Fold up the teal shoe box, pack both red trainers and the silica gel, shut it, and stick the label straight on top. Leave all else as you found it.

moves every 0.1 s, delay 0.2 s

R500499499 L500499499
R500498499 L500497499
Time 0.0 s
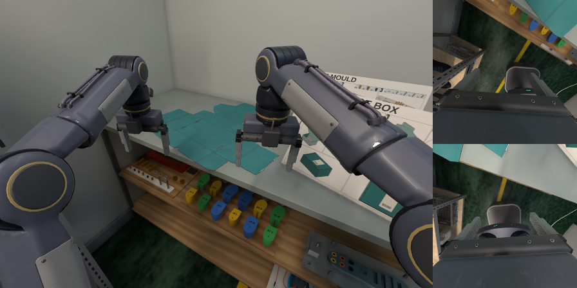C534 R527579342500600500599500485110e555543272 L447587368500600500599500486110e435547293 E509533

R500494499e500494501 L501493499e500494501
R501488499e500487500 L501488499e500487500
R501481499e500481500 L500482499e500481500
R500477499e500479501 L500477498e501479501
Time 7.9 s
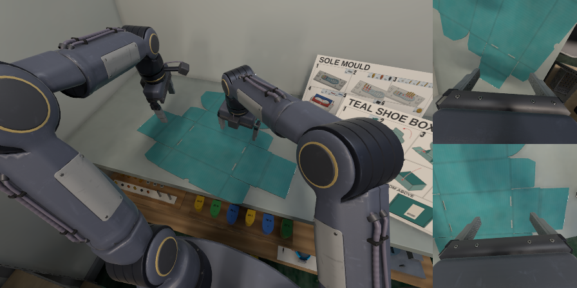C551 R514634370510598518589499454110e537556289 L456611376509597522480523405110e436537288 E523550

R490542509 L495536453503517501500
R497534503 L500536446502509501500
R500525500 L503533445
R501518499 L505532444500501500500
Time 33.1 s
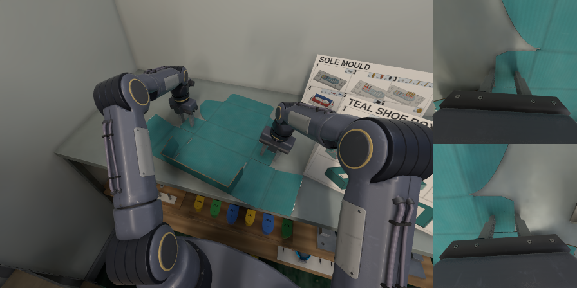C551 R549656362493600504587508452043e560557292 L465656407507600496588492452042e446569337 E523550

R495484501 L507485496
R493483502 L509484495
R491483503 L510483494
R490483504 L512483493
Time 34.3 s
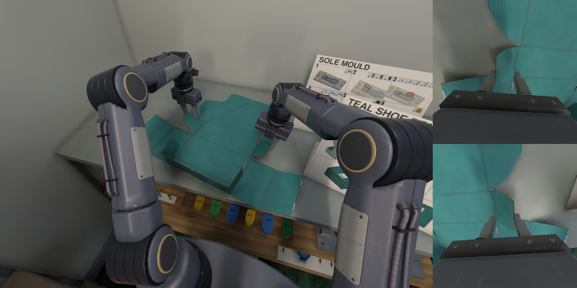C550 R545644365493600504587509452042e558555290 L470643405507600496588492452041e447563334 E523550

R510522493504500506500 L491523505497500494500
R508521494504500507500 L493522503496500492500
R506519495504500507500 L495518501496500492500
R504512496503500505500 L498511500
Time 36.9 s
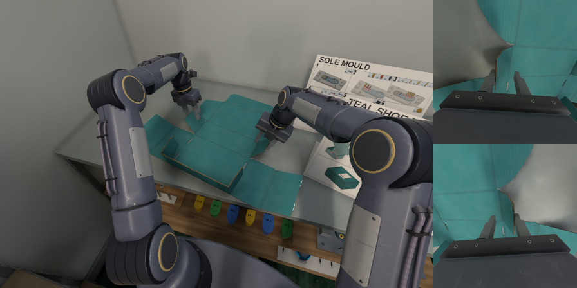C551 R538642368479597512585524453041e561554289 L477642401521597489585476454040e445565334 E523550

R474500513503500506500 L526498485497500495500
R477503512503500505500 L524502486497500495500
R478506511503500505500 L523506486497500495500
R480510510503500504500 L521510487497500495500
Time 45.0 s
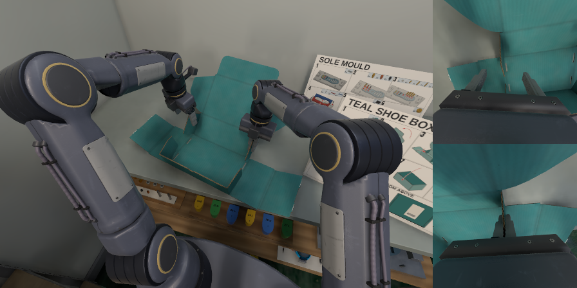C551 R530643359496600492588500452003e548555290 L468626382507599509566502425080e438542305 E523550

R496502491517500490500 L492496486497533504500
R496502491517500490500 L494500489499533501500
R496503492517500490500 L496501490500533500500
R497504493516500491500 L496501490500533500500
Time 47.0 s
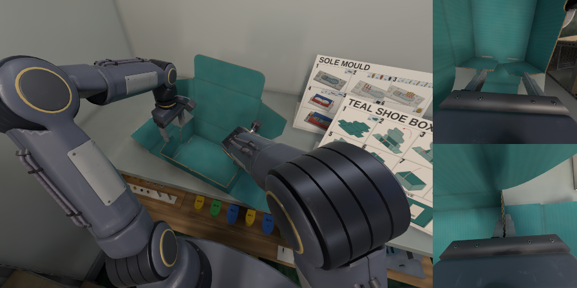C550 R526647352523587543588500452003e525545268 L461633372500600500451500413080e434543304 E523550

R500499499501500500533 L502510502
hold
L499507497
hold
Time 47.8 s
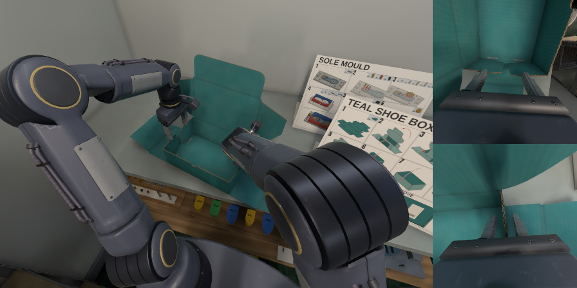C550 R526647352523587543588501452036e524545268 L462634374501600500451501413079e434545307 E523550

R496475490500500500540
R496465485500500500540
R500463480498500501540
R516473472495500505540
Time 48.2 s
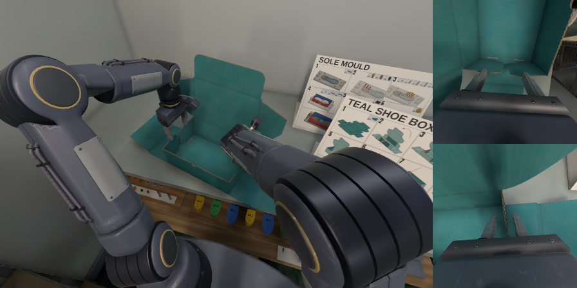C550 R525638349523587543588501452038e527541262 L462634374501600501451501413079e434545307 E523550

R534487465491500509528
R547497462489500510500
R549501462489499511500
R548502462489499511500
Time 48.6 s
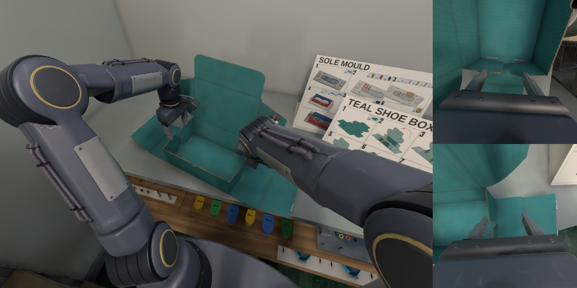C550 R537631336514593533588504452079e546534253 L462634374501600500451501413079e434545307 E523550

R549502461488500511500
R549501461488500511500
R547503463489500510494
R543512466490499509500
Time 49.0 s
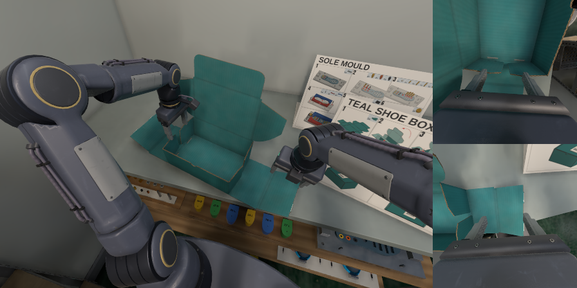C550 R559632318496599516587512452081e567533244 L462634374500600501451501413079e434545307 E523550

R537524472493499507500
R525537481496500503510
R515544489
R507540495500500499506e497506531
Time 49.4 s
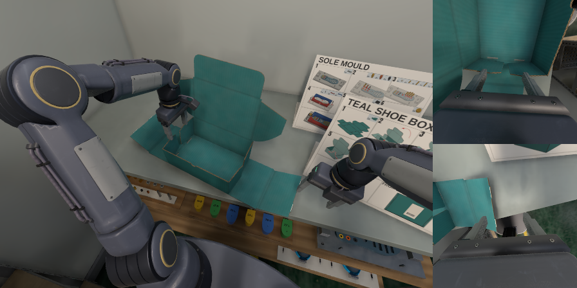C550 R573644308487599507586515451075e574534244 L462634374500600501450501413079e434545307 E523550

R503530498
R500516499
R500505499500500500500
hold
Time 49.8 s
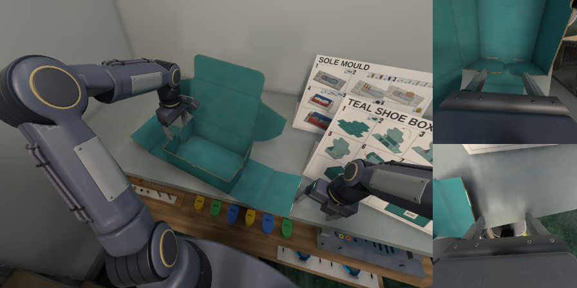C550 R574655308488599507586514451090e574536254 L462634374500600501450501413079e434545307 E523550

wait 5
R499499500
R499499501
hold
hold
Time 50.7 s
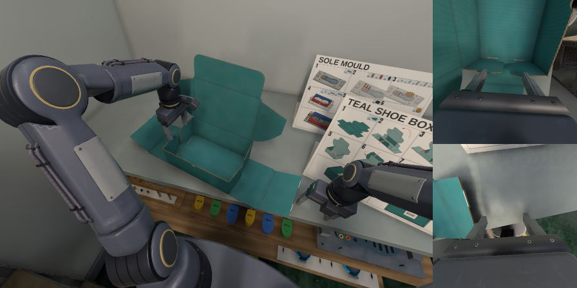C550 R574654308488599507586514451081e574536254 L462634374500600501450501413079e434545307 E523550

hold
R494503502
R489505506
R488499507501500501500
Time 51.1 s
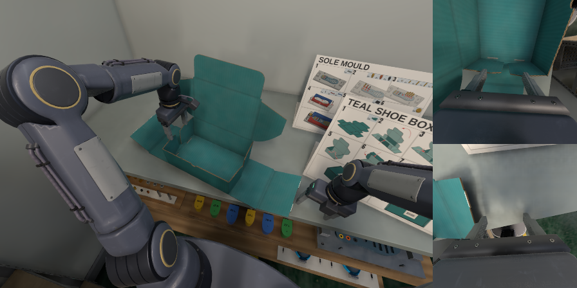C550 R573655309488599507586514451081e573536255 L462634374500600501450501413079e434545307 E523550

R490490506502500502500
R491485505502500504500
R490485505503500505500
R487483507504500507500
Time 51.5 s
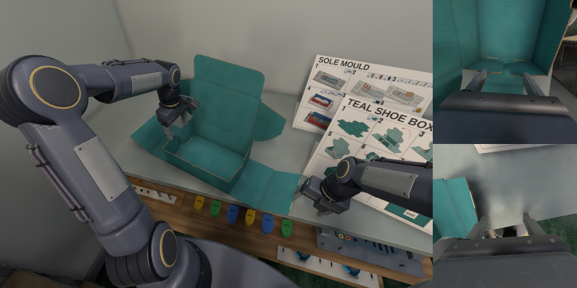C550 R569652311484598509585519451080e573536254 L462634374500600501451501413079e434545307 E523550

R484480508505500508500
R482479509505500509500
R481478510505500508500
R478477512504500507500
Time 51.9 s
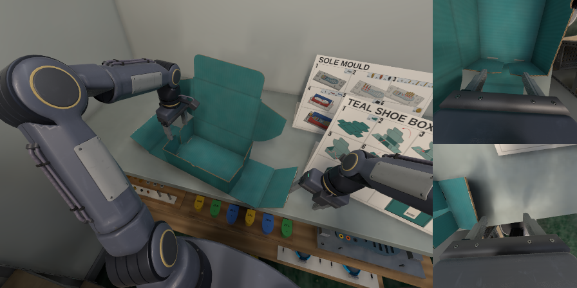C550 R563645315474595515583530453080e576535249 L462634374500600501450501413079e434545307 E523550

R477477513504500506500
R475477514503500505500
R473478515
R469479517501500501500
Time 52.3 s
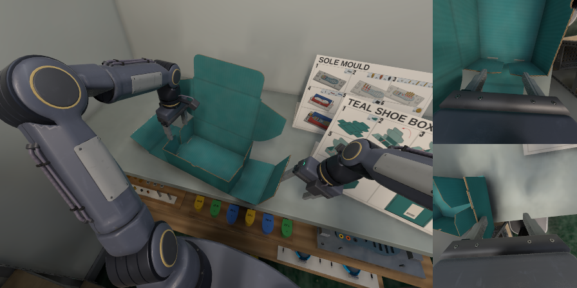C550 R554635320466592520580540455080e576535245 L462634374500600501451501413079e434545307 E523550

R468481517
R467485518
R465490519
R464495519
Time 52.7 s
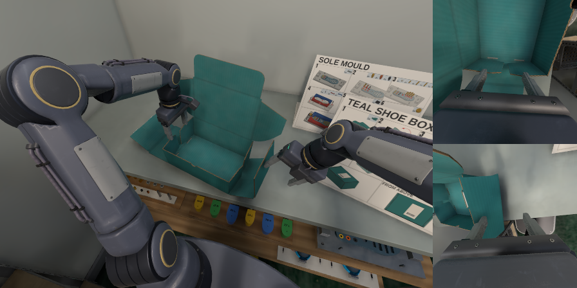C550 R541627327465591520580540455080e571534248 L462634374500600501451501413079e434545307 E523550

R465499519 L499507497500500500485
R465505520
R466510519500500500488e476506526
R468514518499500498500 L498506496
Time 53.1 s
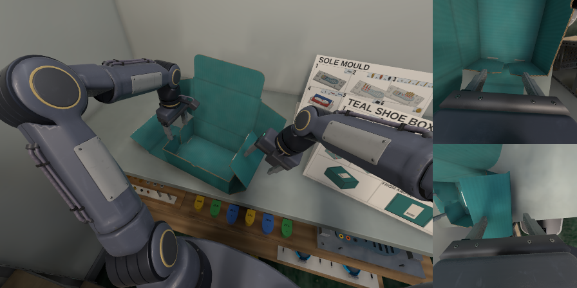C550 R527627335465591520580541455081e564535257 L462634374500600501451501413077e434545307 E523550

R472516515498500496500
R477519512496500492500 L498503497499500501500
R483523509494500489500 L499503497
R489532506492500488500
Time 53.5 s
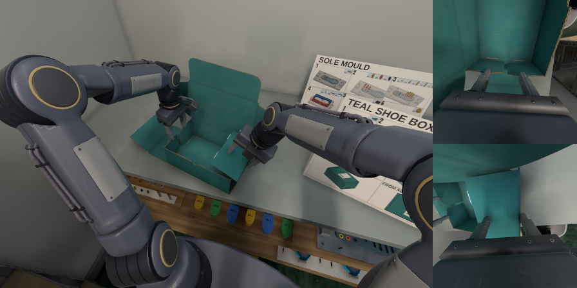C550 R514631343472595516582532453067e552538267 L462635374500600501450501413064e434545308 E523550

R496538502492500488493
R501486501504500504500 L500500501500500500500
R501469500508500510505 L500501500
hold
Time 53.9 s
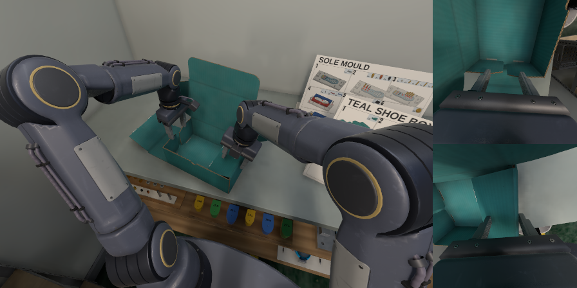C551 R513632344478597513584525452060e544542271 L462634374500600501451501413064e435544306 E523550

hold
R500499499
hold
R501500498500500500512
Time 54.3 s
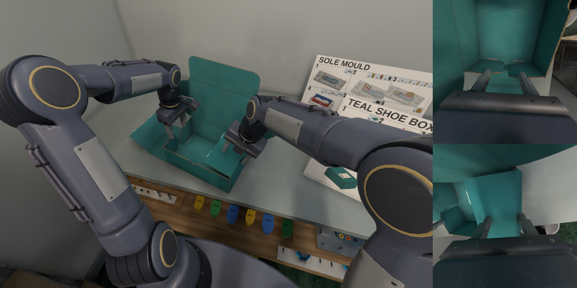C550 R513631344476596514583528452066e548540269 L462634374500600501450501413064e434544307 E523550

R501499498 L500503498
R501498498 L500504498
R501498498 L500506498
L500508497
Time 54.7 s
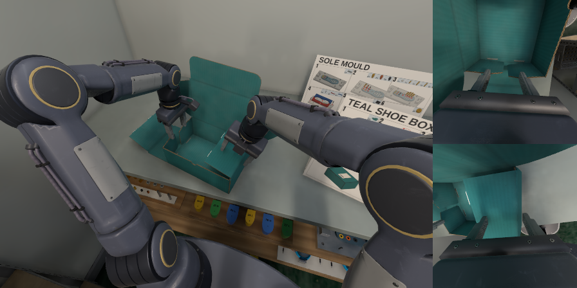C550 R513631344476596514583528452078e548540268 L462635374500600501450501413064e434544307 E523550

R500504499
R499510500500499500488
R498513500499499499500
R498512500498499497480
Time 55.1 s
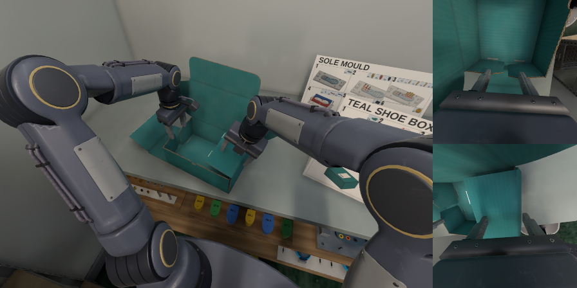C550 R513633344476596514584528453078e548540269 L462635374500600502450502413062e434544307 E523550

R498511500497499495500
R499511500497500494479
R500512500497500494500
R498514500497500495492 L500508497
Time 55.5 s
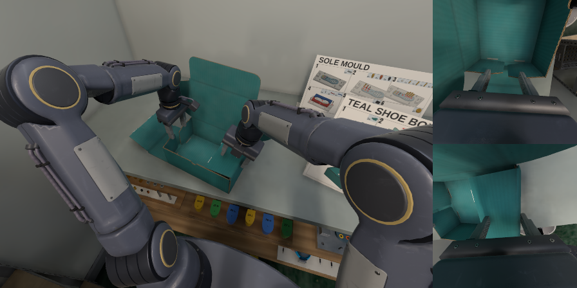C550 R513637344482598510586520452060e544542273 L462635375500600502450502413062e434544307 E523550

R499513499497500495500
R499512499497500495490
R500511499497500494490
R499511500498500495490
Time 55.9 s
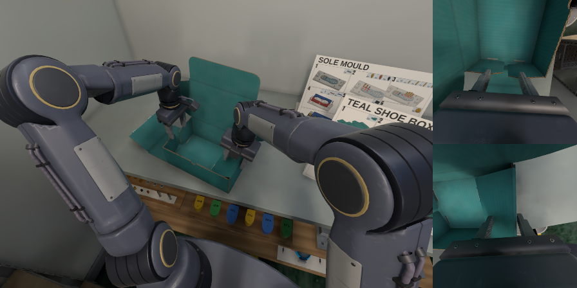C550 R514641343491600504587510452047e539545276 L462635375500600502450502413062e434545307 E523550

R500509499498500496500
R499508500498500497500
R501512498499500498500
R502510498
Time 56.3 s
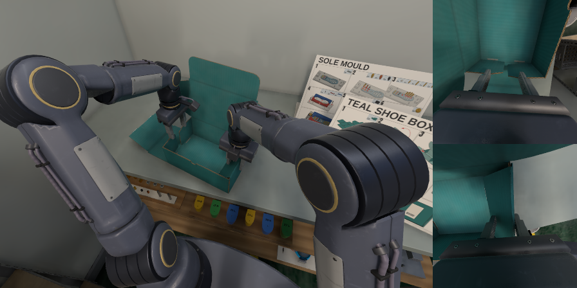C550 R515644343500600500588500452038e535547278 L462635375500600502450502413062e434544307 E523550

R501506498500500501503
hold
R500499499500500500500 L500499499500500500500
hold
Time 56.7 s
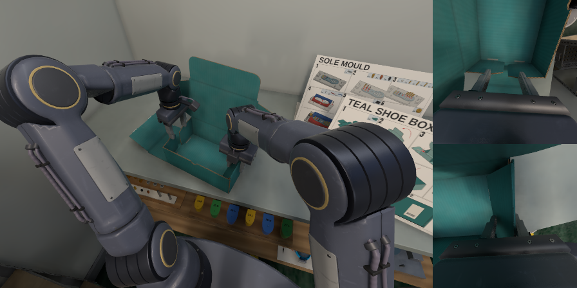C550 R515647342500600500588500452037e535548278 L462635374500600502450502413062e434544307 E523550

hold
hold
hold
R505506497
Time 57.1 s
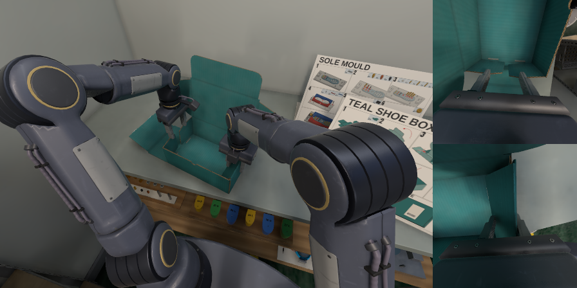C551 R515647342500600500588500452041e535548277 L462634374500600502450502413064e434544306 E523550

R508513496500500500497
R509516495
R508514495
R506511495
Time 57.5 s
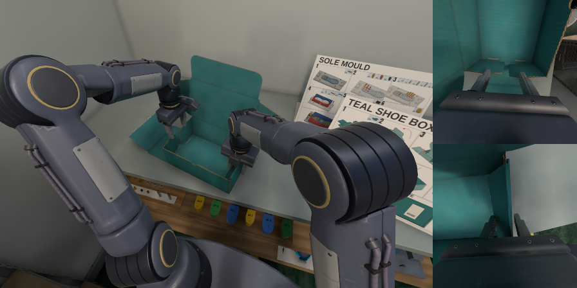C550 R517651341499600501588501452042e535548278 L462634374500600502450502413064e434544306 E523550

R504506497
hold
R502501498500501499462
hold
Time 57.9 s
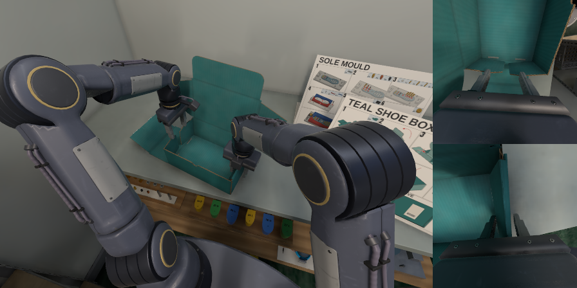C550 R518653341499600500588501452039e536548279 L462634374500600502450502413064e434544306 E523550

hold
hold
hold
R499499500500500500500
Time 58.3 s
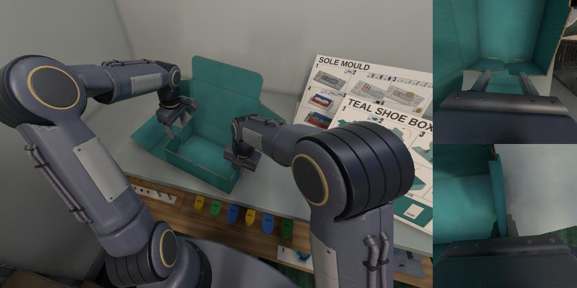C550 R519653340500600500587500451010e535548279 L462634374500600502450502413064e434544306 E523550

hold
hold
hold
hold
